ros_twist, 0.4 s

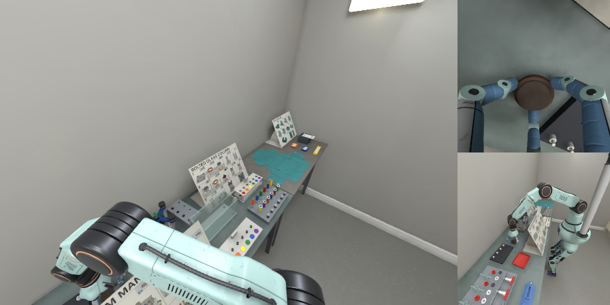R 520 296 20, 0 0 -100, 0 100 0, 54, tips 0 -34 146, 31 18 146, -30 17 146. Base. Camera 30 143 804, 57 -63 -53, -74 -67 0

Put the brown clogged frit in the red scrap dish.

twist: {linear: {x: -0.002, y: 0.002, z: 0.035}, angular: {x: 0.00, y: 0.00, z: 0.00}}
gripper: {position: 0.039}
thumb: {thumb_x: 0.000, thumb_y: 0.000, thumb_z: 0.000}
index: {index_x: 0.000, index_y: 0.000, index_z: 0.000}
middle: {middle_x: 0.000, middle_y: 0.000, middle_z: 0.000}
cmd_vel: {linear: {x: 0.000, y: 0.000}, angular: {z: 0.000}}
